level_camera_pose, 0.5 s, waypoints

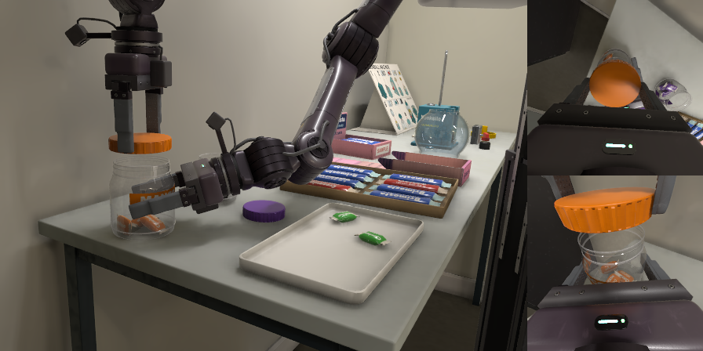R -183 215 673, -94 26 -22, -23 0 97, 92. L -178 120 673, 0 100 0, 16 0 99, 87. Base. Camera 265, 1 24 97, 100 -3 0
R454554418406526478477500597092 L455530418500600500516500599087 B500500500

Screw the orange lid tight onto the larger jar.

R454554418406526478477500597084 L456531419497600500516500599082
